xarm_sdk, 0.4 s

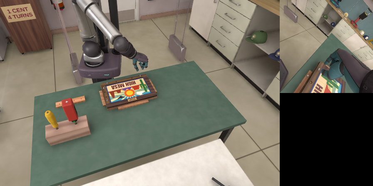R 235 312 941, 0 0 -100, -41 91 0, 9, tips 15 30 125, 15 63 125, 6 44 74, -10 40 66, -22 39 60. Base. Camera 1136 291 1675, -69 1 -73, 2 100 0
arm.set_servo_cartesian([234.7, 312.0, 940.9, -180.0, -0.1, -155.7])
arm.set_gripper_position(75)
arm.move_thumb(14.7, 29.9, 124.7)
arm.move_index(15.4, 63.2, 125.4)
arm.move_middle(6.3, 43.6, 74.3)
arm.move_ring(-10.0, 40.4, 65.7)
arm.move_little(-21.6, 39.0, 59.5)
base.move(0.0, 0.0, 0.0)

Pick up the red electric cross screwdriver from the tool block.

arm.set_servo_cartesian([234.6, 311.8, 940.8, -179.9, -0.1, -155.6])
arm.set_gripper_position(474)
arm.move_thumb(14.7, -1.6, 125.9)
arm.move_index(18.4, 96.3, 126.9)
arm.move_middle(4.3, 69.5, 118.1)
arm.move_ring(-10.0, 40.4, 65.2)
arm.move_little(-21.3, 39.0, 59.1)
base.move(0.0, 0.2, 0.0)
